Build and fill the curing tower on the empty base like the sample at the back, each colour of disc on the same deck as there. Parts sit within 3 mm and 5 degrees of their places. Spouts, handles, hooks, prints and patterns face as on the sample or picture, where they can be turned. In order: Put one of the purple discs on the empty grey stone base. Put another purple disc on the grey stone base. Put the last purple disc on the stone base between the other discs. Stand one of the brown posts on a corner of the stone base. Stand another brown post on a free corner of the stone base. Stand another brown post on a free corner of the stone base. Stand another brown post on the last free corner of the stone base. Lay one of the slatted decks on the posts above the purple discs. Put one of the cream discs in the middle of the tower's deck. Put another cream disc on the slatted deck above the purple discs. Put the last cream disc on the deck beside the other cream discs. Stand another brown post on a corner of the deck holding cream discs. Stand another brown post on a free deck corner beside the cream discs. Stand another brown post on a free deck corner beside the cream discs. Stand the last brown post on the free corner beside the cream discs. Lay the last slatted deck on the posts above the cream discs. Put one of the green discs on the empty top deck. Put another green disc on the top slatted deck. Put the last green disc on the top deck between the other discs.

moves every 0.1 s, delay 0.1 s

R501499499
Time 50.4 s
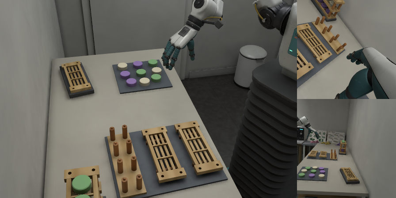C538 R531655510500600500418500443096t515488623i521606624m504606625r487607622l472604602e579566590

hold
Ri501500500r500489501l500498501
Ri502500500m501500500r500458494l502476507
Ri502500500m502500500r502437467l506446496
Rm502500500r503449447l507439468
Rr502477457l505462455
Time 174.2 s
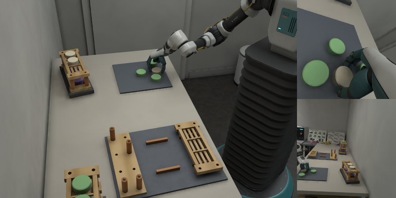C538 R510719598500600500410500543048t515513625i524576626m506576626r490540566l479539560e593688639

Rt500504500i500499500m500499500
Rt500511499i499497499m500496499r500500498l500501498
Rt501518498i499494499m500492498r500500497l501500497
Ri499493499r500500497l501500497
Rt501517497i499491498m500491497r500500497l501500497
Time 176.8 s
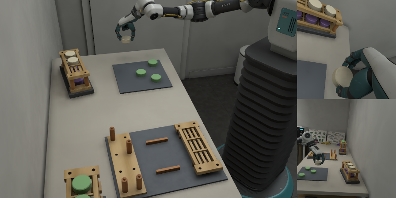C538 R469684621500600500402500520045t515515624i524575626m507575625r490542556l478542551e567657645

B505488516
B512474533
B518462549
B522453560
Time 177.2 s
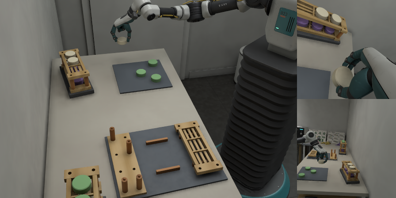C538 R458683609500600500401500511045t515515624i524575626m507575625r490542556l478542551e552658640

B525448567
R500499498501500500500 B526448568
B524452564
B519460552
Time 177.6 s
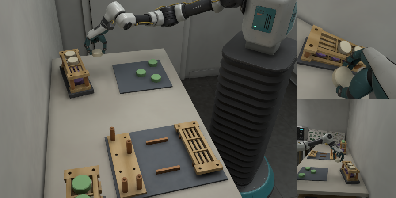C538 R430686578501600500400501492045t515515624i524575626m507575625r490542556l478542551e519658626

Rt502517497m499492498r500501500 B514470540
B507484522
hold
hold
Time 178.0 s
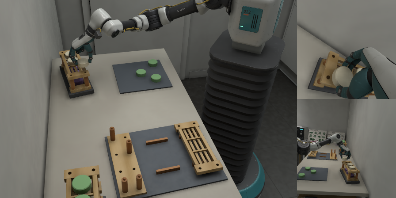C538 R422685562500600501401501484045t516515624i524575626m506575625r490543556l478542551e506657619

hold
hold
hold
hold
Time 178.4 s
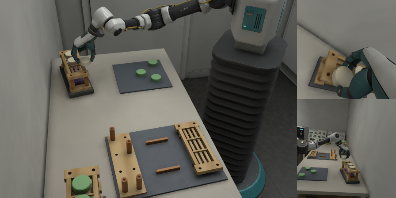C538 R423684563500600501401500485045t516515624i524575626m506575625r490543556l478542551e507658619

hold
hold
hold
hold
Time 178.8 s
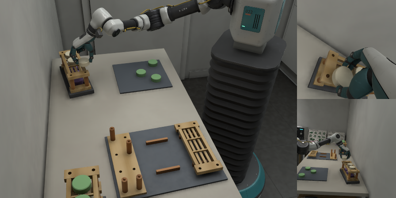C538 R423684563500600501401500484045t516515624i524575626m506575625r490543556l478542551e507658619

Rt500517497
R497498501500499500500
R490498502500498500500
R481498503499497500500
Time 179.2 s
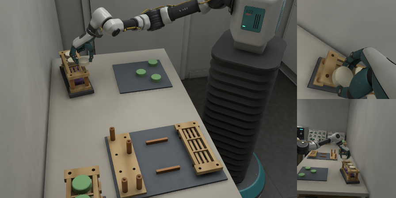C538 R421684564500600501401500483045t515515624i524575626m506575625r490543556l478542551e506658617

R475499504499496500500
R476502504499496501500
R485508502
R494509501500499501500
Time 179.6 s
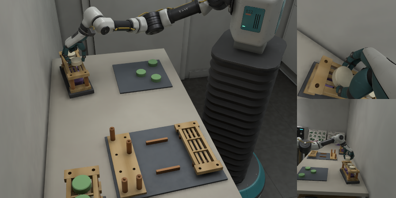C538 R412686565500600499402500479045t515515624i524575626m506575625r490543556l478542551e505658608

hold
R502499501
hold
hold
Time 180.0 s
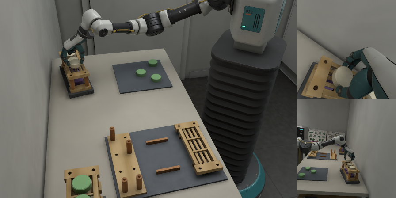C538 R411688565500600499402500479045t515515624i524575626m506575625r490543556l478542551e505659608

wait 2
R502505500
R502512500
R502516500
R502512501
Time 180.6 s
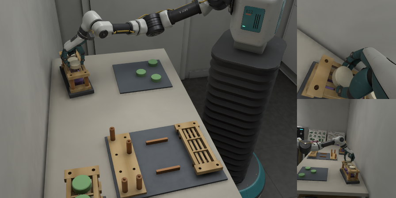C538 R411691565500600499402500478045t515515624i524575626m506575625r490543556l478542551e506660607

R502506501
hold
hold
Rt500513499i499493499m501494499
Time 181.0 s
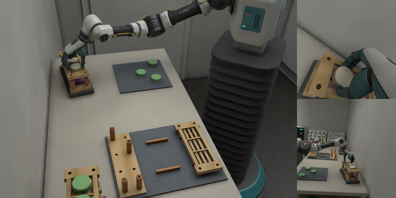C538 R412694565500600499402499479045t515515624i524575626m506575625r490543556l478542551e506661608

R502499500t500504500i500498500m500498500
Rt500499500i500501500m500501500
R502498500t500497500i500503500m499503500
R502492500t500495500i500505500m500505500
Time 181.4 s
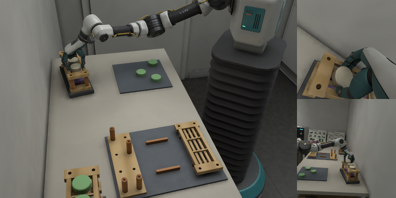C538 R411693565500600499402500479048t515513624i524576626m506576626r490543556l478542551e506661608

R503485498500499501500t500493500i500510500m500509500r500499502l500498504
R507482491500497501500t500496500r500498506l500499503
R514485481500494500500t500499500i500504500r500499504l501498506
R523491467500491500500l500500503
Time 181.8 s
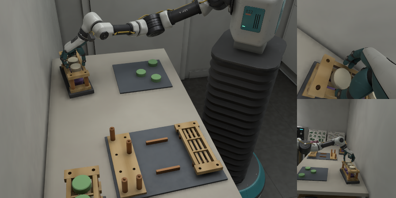C538 R413689563499600499403499476063t515508624i524586626m506585625r490541560l478541554e506660607

R529496457500488501500r500500502l500500503
R532500451499486501500l500500502
R533501451499486500500m501500500r500500502
R533500450499486500500r500500502
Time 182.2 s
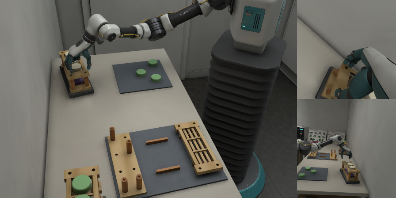C538 R423689546499600499408498461062t515508624i524585626m506585625r490541562l478540558e509666601

R533500450500486500500r500500502l501500501
R532500450500486500500r500500502
R532500451500486501500
R532500451499486501500r500499501l500499501
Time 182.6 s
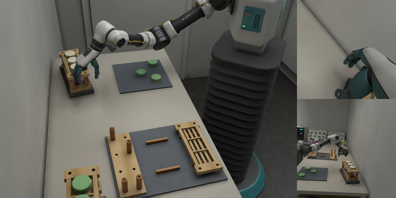C538 R435689527499600498417498445062t515508624i524585626m507585625r490541565l479540559e514671588

R533500451499486501500r500499501
R533500451499486500500
R532500451499486500500
R532500451499486500500
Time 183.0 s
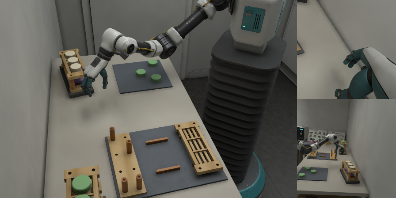C538 R448690507498600497429497430062t515508624i524585626m507585625r490540566l479539560e521674574

R532501452500486501500
R533500452500486501500
R533500451499486501500
R532499451499486501500
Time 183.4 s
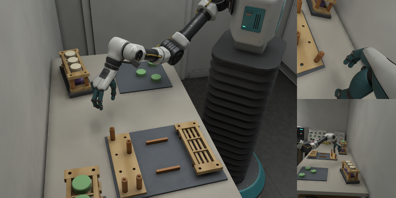C538 R460691488498600497443496418062t515508624i524585626m507585625r490540566l479539560e528672560

R532500451499486501500
R532500451499486501500
R533501451499486500500
R531501454500487500500
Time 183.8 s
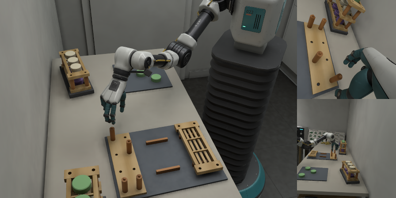C538 R472692469498600495460495408062t515508624i524585626m507585625r490540566l479539560e535666546

R527503460500489501500
R520507471499492501500
R512511485499495500500
R505508495
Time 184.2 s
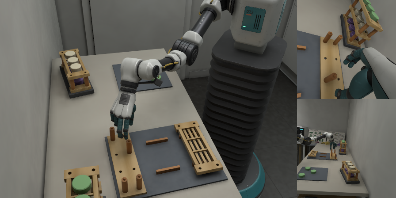C538 R481694454498600495473495404062t515508624i524585626m507585625r490540566l479539560e538658539

hold
hold
R502498501
hold
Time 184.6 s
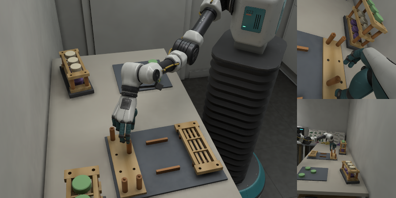C538 R481696453499600495474495404062t515508624i524585626m507585625r490540566l479539560e539658539

R501500501t500505500i500496500m500495500
R501501501
R500503501t500505500i500496500m500495500
R501503501t500504500i500495500m500495500
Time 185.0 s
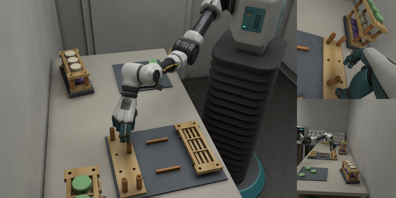C538 R481697453499600495474495404054t515512624i524582626m507581625r490540566l479539560e538658539

R501504501t500504500i500495500m500495500
R501504500t500504500i500494500m500495500
R501504500t500504500i500494500m500495500
R501503500t500504500i500494500m500495500
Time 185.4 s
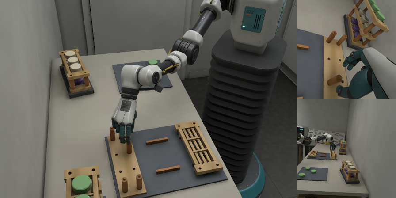C538 R481700453499600495474495404044t515517624i524576626m507575625r490540566l479539560e538658539

R501507501t500504500i500493500m500495500
R502513501t500504500i500493500m500495500
R502518501t500504500i500493500m500495500
R502519501500500501500t500504500i500493500m500494500
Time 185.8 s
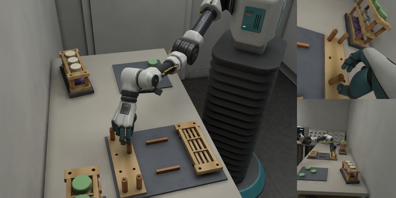C538 R480704453499600495474495404032t515521624i524567626m507569626r490540566l479539560e538658539

R502515501t500505500i500493500m500494500
R502507501t500505500i500493500m500494500
Rt500505500i500493500m500494500
Rt499505500i500493500m500494500
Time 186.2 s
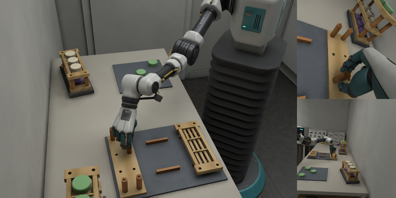C538 R481709453498600495474495404018t516527625i524559626m507561626r490540566l479539560e539659539

Rt499505500i499493499m500494500
Rt500502499i499497499m500498499
Rt501509498i499495498m499497498r500500499l500500499
Rt502517495i498493497m499494496r500500497l501500497
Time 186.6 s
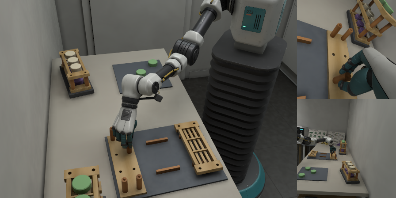C538 R481709453498600495474494404014t515527625i524554626m507558626r490540566l479539560e539659539

R501498501t502520494i498491496m499492496
Rr500500497l501501497
Rt502519494i498490496m500491496r500500497l501500497
Rl500500498
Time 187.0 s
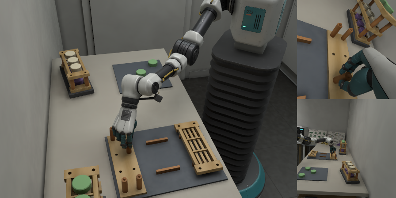C538 R480709453498600495474495404011t515530624i524554625m506557625r490540562l479539556e539659539

Rr500500497l500500498
hold
R502497502r500501497l500501498
hold
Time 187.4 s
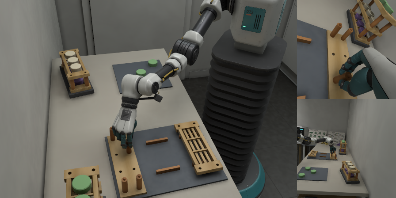C538 R480709453498600495474494404011t515530624i525553625m507558625r490540559l479540554e539659539

hold
Rr499501499l500501498
hold
Rt502514496i497493498m499493497r500501499l500500499
Rt501505499i499498499m500498499r501500500l500500501
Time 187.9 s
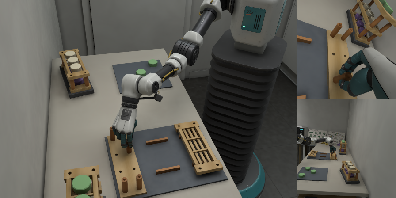C538 R480709454498600495474494404011t515530624i525553626m506558625r490542557l478541551e539659539

R502497501t500499500i500501500m500501500
Rt500497500i501503500m500503500r500499501l500500501
R502496501t500495500i500505500m500505500
R502491501t500486499i500517499m500516499r499500503l500500502
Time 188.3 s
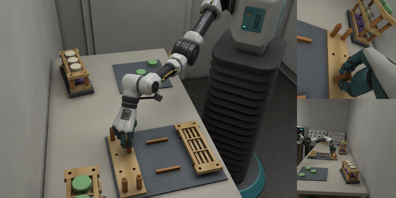C538 R480709454498600495474494404017t515527624i525557626m506561625r491541557l478541552e539659539

R502484500t500490500i500517500m500513500r500499504l500500503
R502476500t500497500i499513500l500500504
R502472500r500499505
R502474501i499501500l501498503
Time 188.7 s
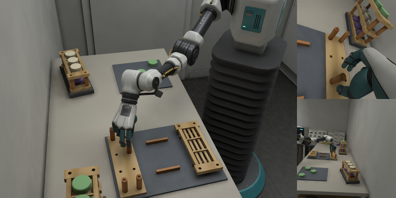C538 R481701453498600495474494404040t515519624i525573626m506574625r490540562l478541556e539659539

R501478501i499500500r500500504l501499503
R501487501l500500501
R501493501l500500501
hold
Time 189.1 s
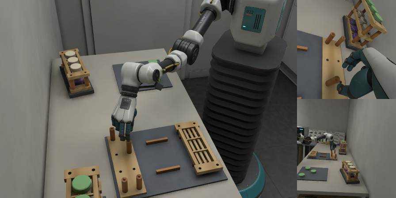C538 R480696454498600495474494404039t515520624i524574626m506574625r490540566l478540559e538658539

Rl501499501
hold
R502503501t500505500i500494500m500495500
R502511501
R502519501t500505500i500494500m500495500
R501521501t500504500i500494500m500495500
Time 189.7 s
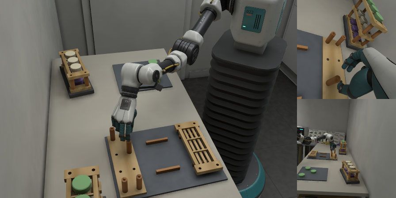C538 R480699454498600495474495404030t515524624i524568626m506569625r491540566l479539559e539659539

R501521501t500504500i500494500m500495500
R502519501t500504500i500494500m500495500
R502514501t500504500i500494500m500495500
R502507501t499504500i500494500m500495500
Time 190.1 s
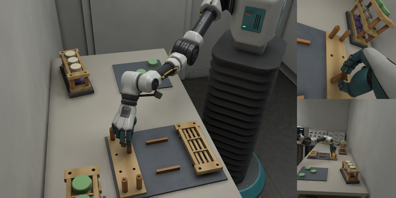C538 R480708454498600495474495404019t516529624i524561626m506564626r491540566l479539559e539659539

Rt499505500i500494500m500494500
Rt499500500i500497500m500497500
Rt501507498i499496498m500497498r500501499
Rt502514495i498494497m500495496r500500497l500500498
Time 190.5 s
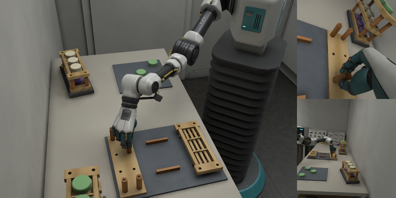C538 R480709454498600495474494404014t515529625i524557626m506560626r491540566l479539559e539659539

Rt502520493i498493496m499493496
Rt502518494r500500497l501500497
Ri499491497m499492497r500500497
R502496501l501501497
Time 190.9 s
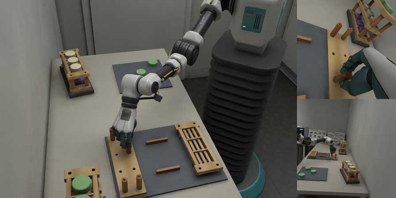C538 R480709454498600495474494404012t515532624i524557625m506560625r491540563l479539557e539659539

R502491501t501516495i498491497r499500497
R501485502
R499481512m500491496r500500497l500500498
R496479525
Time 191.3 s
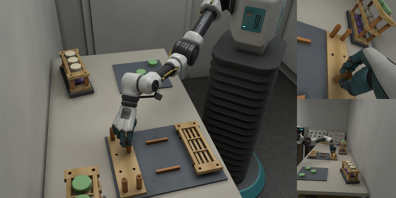C538 R480706454498600495474494404011t515533624i524556625m505560625r490540560l479540554e539661541

R493481541500499500500r500501498l500500498
R491483551500498500500
R489485557501498500500
R488485557501498501500r500501499l500501499
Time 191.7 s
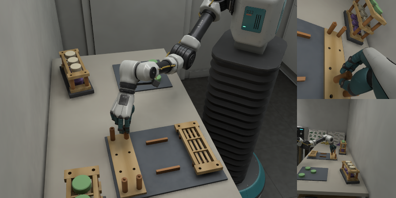C538 R477699470498600494476494403011t515533624i524556625m505560625r490541557l479540552e534674554

R486484557501498501500
R484484557
R481484556501498500500r499501499l500501499
R480485555501497500500
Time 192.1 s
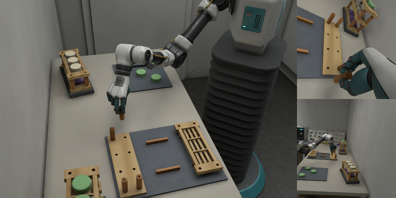C538 R471694492496600495477495403011t515533624i524556625m505560625r490541557l479541551e525678573

R477485554
R476484553501498501500
R473484552
R471484550500498501500
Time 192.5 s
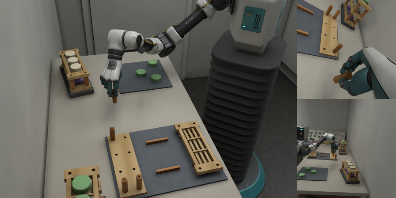C538 R461689513495600496481496402011t515533624i524556625m505560625r490542556l478542551e514672595

R469484549500498500500
R467484547500498500500
R465484546501498501500
R464484544
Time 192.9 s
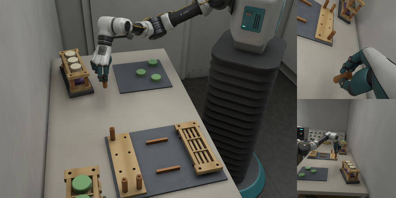C538 R448683531495600496483495402011t515533624i524556625m505560625r490542556l478542551e506659613

R463484544501498501500
R463485542500498501500
R463487539500498501500
R466490535
